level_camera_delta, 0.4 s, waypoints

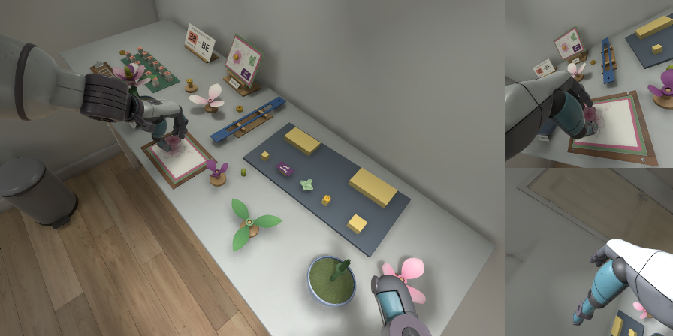R 161 188 12, 31 -7 95, 95 -1 -31, 119, tips 21 -14 152, 30 130 154, 6 130 155. L -229 563 536, 0 100 2, -45 1 -89, 38, tips 22 -28 153, 30 -86 155, 6 -86 154. Camera 1473, 1 79 61, 100 -1 0

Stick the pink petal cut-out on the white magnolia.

R500499500500500500500t500500500 L486509503500506499485t500497500i500502499m500502500
